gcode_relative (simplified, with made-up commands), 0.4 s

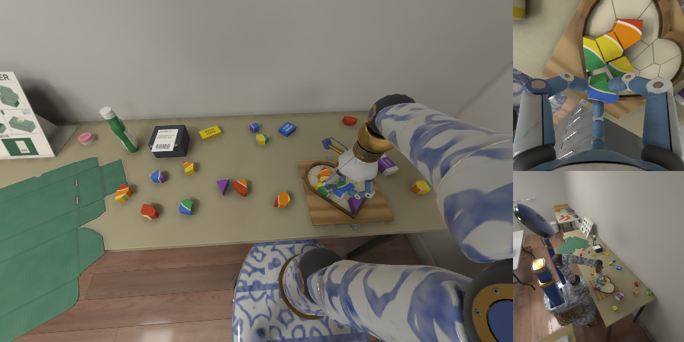R 279 -116 67, 0 0 -100, 19 -98 0, 34, tips 0 -25 133, 21 12 133, -23 13 133. Base. Camera 13 147 536, 59 -4 -81, -6 -100 0

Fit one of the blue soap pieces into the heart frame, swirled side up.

G91 G1 X-0.1 Y0.0 Z-4.3 A0.0 B0.0 C0.0 S19.2
